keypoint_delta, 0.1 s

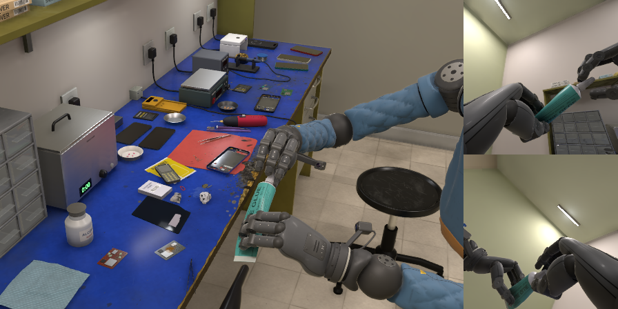R 97 515 857, -33 30 -90, 4 -94 -33, 19, tips 16 29 124, 25 64 125, 6 64 124, -14 64 121. L 54 567 757, -80 36 48, 52 81 27, 8, tips 17 -33 124, 25 -60 124, 6 -56 125, -13 -52 121. Camera 1616, 2 48 88, 100 -3 0

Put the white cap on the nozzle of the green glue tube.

R494498503496498500526509494t500499500i500500500m500500500r500500500 L500500500496493498504506502t502490497i500505498m500502499r500501500
